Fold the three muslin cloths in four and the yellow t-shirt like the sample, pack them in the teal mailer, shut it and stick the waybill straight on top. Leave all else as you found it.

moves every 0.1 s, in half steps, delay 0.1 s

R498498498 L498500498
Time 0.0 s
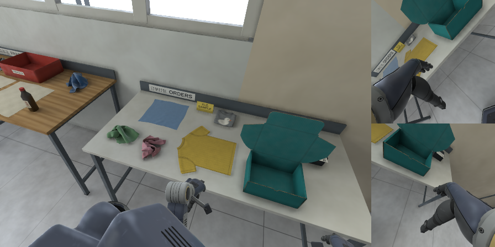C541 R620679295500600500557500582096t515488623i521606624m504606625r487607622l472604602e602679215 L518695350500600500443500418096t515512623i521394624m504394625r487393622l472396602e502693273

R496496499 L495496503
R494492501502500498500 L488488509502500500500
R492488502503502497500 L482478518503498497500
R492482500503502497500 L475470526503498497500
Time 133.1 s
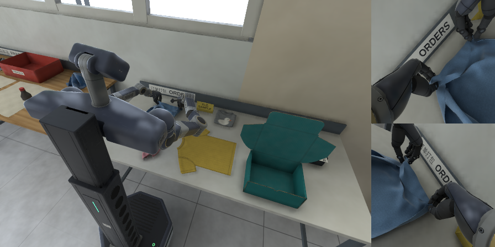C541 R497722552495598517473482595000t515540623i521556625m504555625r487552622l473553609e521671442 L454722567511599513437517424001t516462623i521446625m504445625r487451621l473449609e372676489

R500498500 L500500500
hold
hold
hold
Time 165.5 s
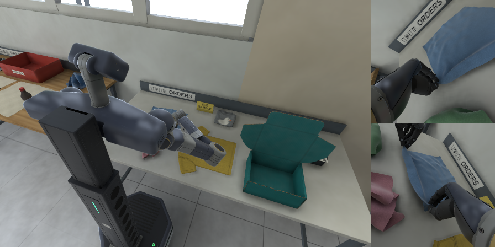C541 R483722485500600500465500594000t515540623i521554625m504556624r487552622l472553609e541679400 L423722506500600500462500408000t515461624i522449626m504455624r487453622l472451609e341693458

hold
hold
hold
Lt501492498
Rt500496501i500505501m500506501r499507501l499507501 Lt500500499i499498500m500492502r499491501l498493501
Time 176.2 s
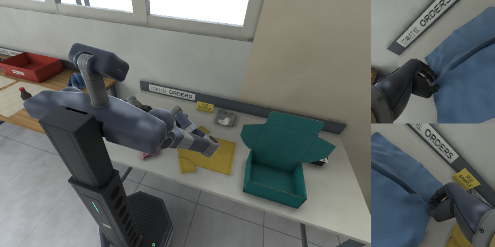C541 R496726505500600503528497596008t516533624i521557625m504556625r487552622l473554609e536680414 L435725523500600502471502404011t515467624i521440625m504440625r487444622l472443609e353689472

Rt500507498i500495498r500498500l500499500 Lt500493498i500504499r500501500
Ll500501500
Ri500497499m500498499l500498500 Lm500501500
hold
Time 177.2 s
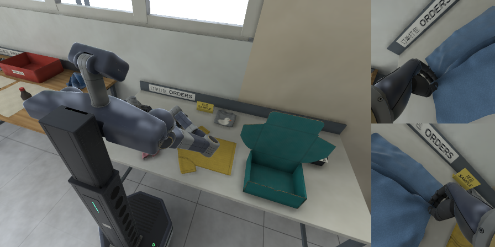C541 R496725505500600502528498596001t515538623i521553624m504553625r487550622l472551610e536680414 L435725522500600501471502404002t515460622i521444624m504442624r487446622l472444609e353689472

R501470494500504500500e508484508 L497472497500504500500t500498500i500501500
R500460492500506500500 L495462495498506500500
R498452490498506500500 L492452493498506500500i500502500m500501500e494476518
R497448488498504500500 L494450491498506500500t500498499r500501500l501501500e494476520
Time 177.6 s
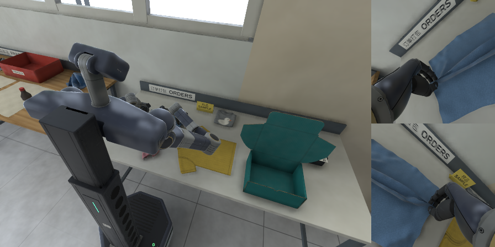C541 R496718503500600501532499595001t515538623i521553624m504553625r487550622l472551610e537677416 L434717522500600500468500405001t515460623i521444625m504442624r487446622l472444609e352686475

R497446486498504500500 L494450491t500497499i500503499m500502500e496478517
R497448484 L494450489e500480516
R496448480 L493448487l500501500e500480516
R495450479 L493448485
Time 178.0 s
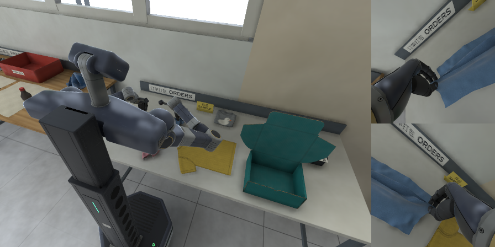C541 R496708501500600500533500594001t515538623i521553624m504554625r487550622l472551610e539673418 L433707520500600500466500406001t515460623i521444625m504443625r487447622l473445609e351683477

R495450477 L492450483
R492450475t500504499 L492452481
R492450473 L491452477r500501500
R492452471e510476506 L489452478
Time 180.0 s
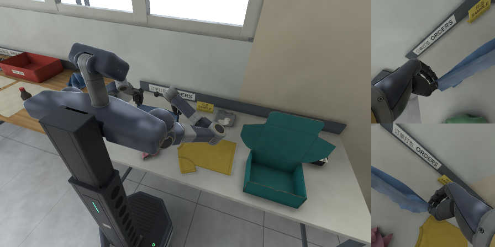C541 R492686489500600500533500594000t516538623i521553624m504553625r487549622l472551610e542664420 L429686511500600500466500406001t516460623i521444625m504444625r487448622l472446609e352673484

hold
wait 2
R500504498 L500504498
R500510500 L500512500
R500520502 L500520502
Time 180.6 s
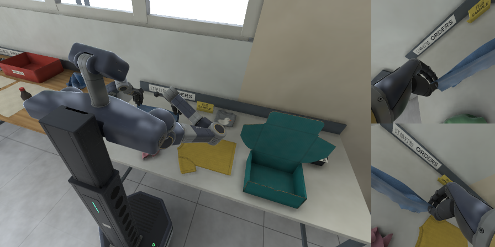C541 R492687489500600500533500594000t516538623i521553624m504553625r487549622l472551610e542665420 L430687511500600500466500406001t516460623i521444625m504444625r487448622l472446609e352674484

R500526502 L500526502
R501530504 L503530503
R502534508 L504534507
R505532511498500500500 L505532511498500500500
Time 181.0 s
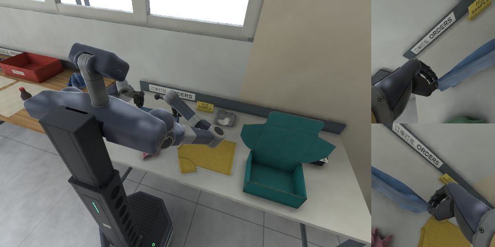C541 R492692490500600500533500594000t516538623i521553624m504553625r487549622l472551610e541668418 L430692512500600500466500406001t516460623i521444625m504444625r487448622l472446609e351677482

R505530513494500501500 L505532513494500501500
R506530517492500502500e497500507 L506530517492500502500
R507530523491500504500 L507528521491500504500
R508526525491500504500 L509526525491500504500
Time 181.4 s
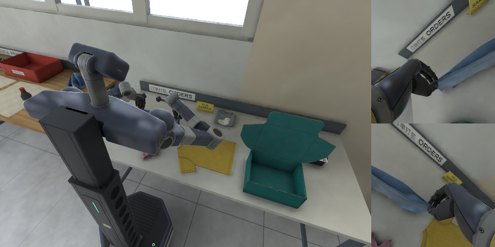C541 R494701494498600495533505594000t516538623i521553624m504553625r487549622l472551610e540670419 L431700516499600495466495406001t516460623i521444625m504444625r487448622l472446609e352679481

R508526527493500504500 L510526526492500502500e510492510
R510526526492500502500 L510526526492500502500
R508524527492498502500 L508524527493500504500
R510522526491500504500 L508524527493500504500
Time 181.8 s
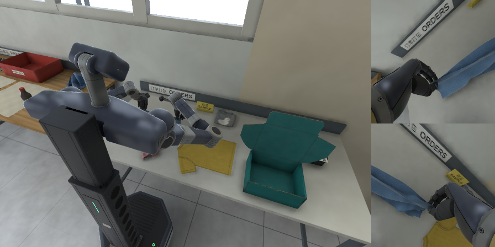C541 R495706499496599489533512594000t516538623i521553624m504553625r487549622l472551610e539670421 L433706521496599489466488407001t516460623i521444625m504444625r487448622l472446609e354678482

R510524526491500504500 L510524526490500502500
R510524526491500504500 L510522526490500502500
R510522526491500504500 L508522527491500504500
R510520528491500504500 L510522528491500504500
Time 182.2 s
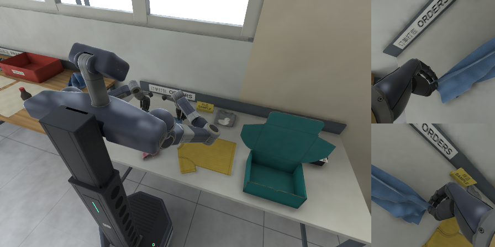C541 R498712505493598481532520592000t516538623i521553624m504553625r487549622l472551610e536670426 L435711527494598481467480408001t516460623i521444625m504444625r487448622l472446609e359677485

R510520528490500502500 L510522528490500502500
R508520529490500502500e484488530 L508520529490500502500
R509520531491500504500e483486532 L509520531491500504500
R511520530489500505500 L511520530489500505500
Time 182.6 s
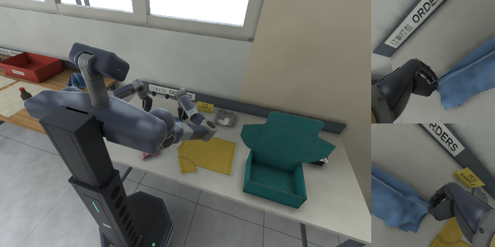C541 R500717513490596472531529590000t516538623i521553624m504553625r487549622l472551610e532668433 L438717534490596472467471410001t516460623i521444625m504444625r487448622l472446609e366674488

R513518530487500505500 L511518530487500505500
R510516528487500505500 L510516528487500505500
R507514523488500503500 L507512523489500505500
R506508517492500502500 L506508517491500504500
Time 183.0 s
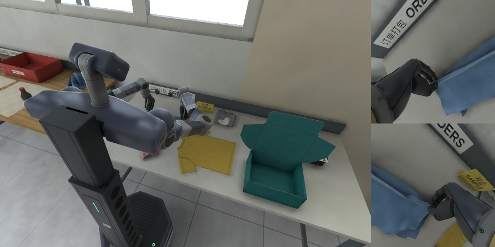C541 R502721518487592463530539587000t516538623i521553624m504553625r487549622l472551610e528666439 L440720540487592464469461413001t516460623i521444625m504444625r487448622l472446609e373671491

R505504511494500501500 L505506511494498501500
R501502504
hold
hold
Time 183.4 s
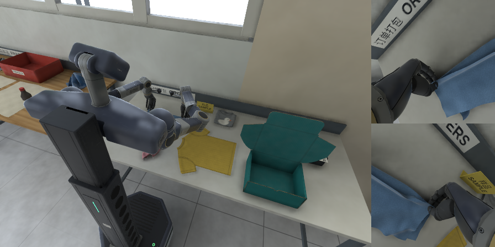C541 R503722521486590459529544585000t516538623i521553624m504553625r487549622l472551610e524664444 L441722543486590459470456415001t516460623i521445625m504444625r487448622l472446609e378669492

hold
hold
R500498500t500503499i500499500m501500500r500502500l500501500 L500498500t500498500i500501500m500499500r500498500l500499500
R500496500t499493501i500509501m500510501r500508501l498511502 L498496500t500508501i500492501m500491501r500489501l498490502
R500494500t499480502i500520502m500518501r499525501l498521502 L500494500t499522502i500482501m500485501r500476501l499478502
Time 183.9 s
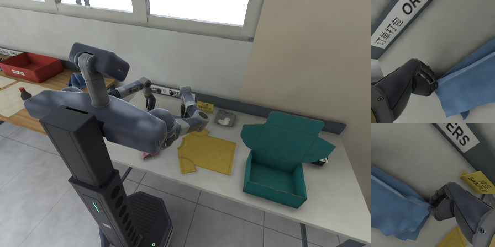C541 R503722521486590459530544585000t516538623i521553624m504553625r487549622l472551610e524664444 L441722543486590459470457415001t516460623i521444625m504444625r487448622l472446609e378669492

R500492500t499474502i500524501m500521501r499527500l500529500 L500492500t499528502i500479501m500481501r500473500l500475500
R500492500r501521499 L500492500i500481500r500481499l501482499
R500492500i500512499m500513500l502510498 L500492500t500511500m500488500r500491499l502491498
R500492500r501507499l501506498 L500492500r500496499l501495499
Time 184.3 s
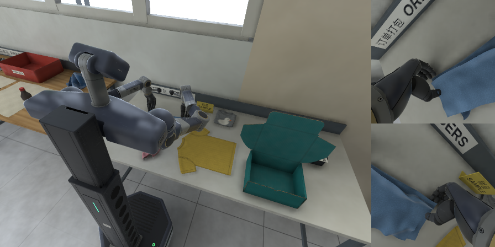C541 R503721522486590459530544585047t515514625i521577626m504575626r487577622l472581610e524664444 L441721544486590459470457415048t515486625i521422626m504424626r487420622l472420610e379668493

R500492500 L500492502i500498500
R500494500
Rl500501500 L500496498l500499500
R500498498
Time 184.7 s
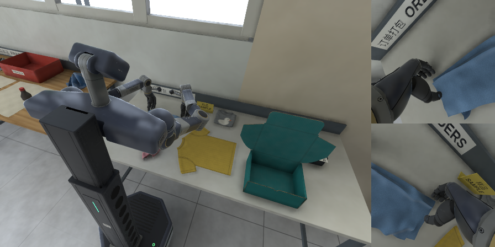C541 R504720523486590459530543585056t515511625i521582625m504582626r488583621l472585609e523663444 L442720544486590459470457415055t515488625i521418626m504418626r487417621l473416609e379668493

hold
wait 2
R502492502504500499500 L500492502504502499500
R503486505508498498500 L501486506506502499500
R506478509512498497500 L502478510511504495500e491490504
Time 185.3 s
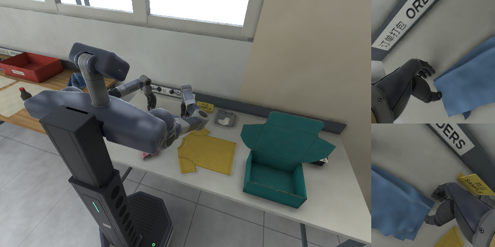C541 R504719523486591461530542586056t515511625i521582625m504582626r488583621l472585609e524663444 L442719545486591461469458415055t515488625i521418626m504418626r487417621l473416609e379668493

R506472511513496495500 L503472514515504495500
R506468511517494494500 L501468512517504494500
R504466507519494494500 L500466510519506492500
R502468502518490496500 L499468504517512492500
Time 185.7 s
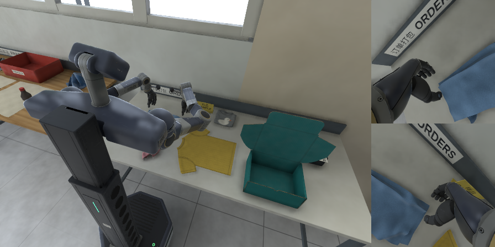C541 R506712527492596472528529592056t515511625i521582625m504582626r488583621l472585609e528662441 L442712549489596473464471411055t515488625i521418626m504418626r487417621l473416609e374666493

R501470494514484499500e522494481 L498470498513516493500
R500472490512480499500 L495472495509520494500
R499470486510478500500 L495472495507522492500
R496472482510480500500 L494472493507520492500
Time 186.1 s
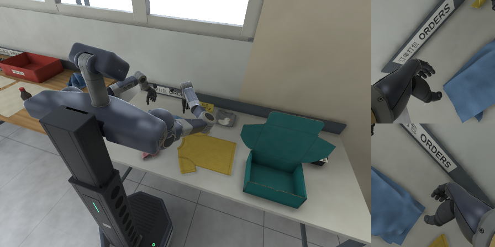C541 R506706525496598481514520597056t515511625i521582625m504582626r488583621l472585609e533661436 L442706549491598483450481416055t515488625i521418626m504418626r487417621l473416609e369667492

R493472479510480500500 L494472489507520494500
R492474473510478500500 L493474487509520494500
R491476467508478500500 L493474485508520492500
R490476463509480502500 L492476483507522494500e474500493
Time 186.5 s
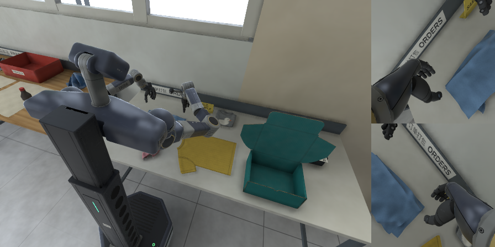C541 R504701520499599488498512599056t515511625i521582625m504582626r488583621l472585609e537663430 L441700547494599490437488423055t515488625i521418626m504418626r487417621l473416609e363668491

R489476459511480502500 L491476479507522494500
R486478454510480500500 L489478476507520494500
R483480449508480500500e518510459 L488480472507520492500
R485484448508482500500e516508460 L488482472507518494500
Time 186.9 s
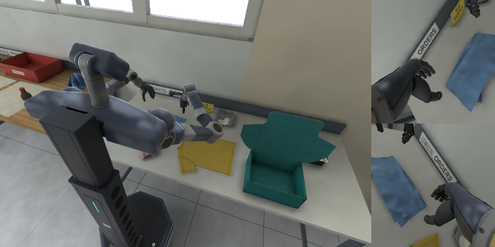C541 R502696511500600496483504598056t515511625i521582625m504582626r488583621l472585609e541666421 L439696542497600496425496434055t515488625i521418626m504418626r487417621l473416609e357670488

R486486454506484501500 L488486472505516495500
R488490462504488501500 L491490477503512495500
R490494474504492499500 L494492483503508497500
R495498485502494500500 L496496491
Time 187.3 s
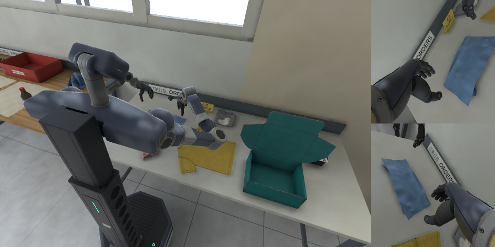C541 R499694503500600501474500597056t515511625i521582625m504582626r488583621l472585609e543668414 L437693538500600500419500442055t515488625i521418626m504418626r487417621l473416609e353672486

L497500497500502500500
hold
hold
R491498504500498500500t500503500i500497500m500497500r500497500l500497500 L495496497
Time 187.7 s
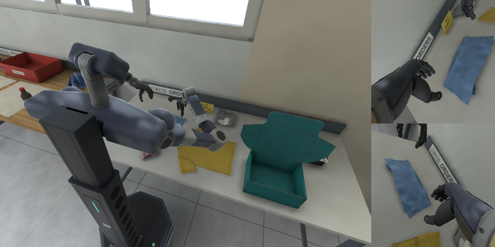C541 R499694503500600500473500596056t515511625i521582625m504582626r488583621l472585609e543669413 L436694538500600500418500442055t515488625i521418626m504418626r487417621l473416609e353672485

R481498508500492500500i500498500m500498499 L487496495500502500500
R472500514500486500500i500497500m500497499 L478494495500504500500
R463500520500482500500t500503499m500499500 L474494493500506500500
R458502524500478500500t500507499i500496500m500498500 L468494493500506500500
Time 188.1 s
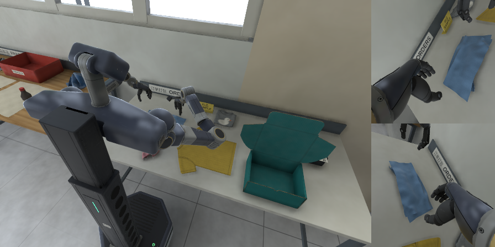C541 R493694506500600500464500593050t515515625i521579625m504579625r488580621l472582609e541668418 L433693537500600500417500445055t515488625i521418626m504418626r487417621l473416609e350672484

R455506526500476500500t500500499i500499500m500500501e484494538 L464492494500506500500
R455508526502476500500t500498500e484492538 L461490492500508500500
R458510524502474502500i500502500m500501500 L463490492500508500500
R462512521500474502500i500501500 L463492492500506500500
